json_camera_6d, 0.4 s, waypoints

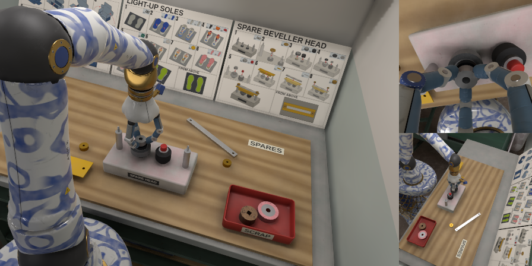R -160 17 851, -13 73 68, 54 62 -56, 22, tips 0 -19 146, 17 10 145, -16 10 145. Base. Camera 721, 13 -73 -67
{"arm": {"position": [-0.160, 0.017, 0.851], "rotation": [0.830, -0.290, 0.476, 0.541, 0.624, -0.563], "gripper": 0.022, "thumb": [0.000, -0.019, 0.146], "index": [0.017, 0.010, 0.145], "middle": [-0.016, 0.010, 0.145]}, "base": [0.000, 0.000, 0.000]}

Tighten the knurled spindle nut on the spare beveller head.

{"arm": {"position": [-0.160, 0.016, 0.850], "rotation": [0.990, 0.051, 0.135, 0.063, 0.687, -0.724], "gripper": 0.023, "thumb": [0.000, -0.020, 0.146], "index": [0.019, 0.010, 0.145], "middle": [-0.018, 0.010, 0.145]}, "base": [0.000, 0.000, 0.000]}
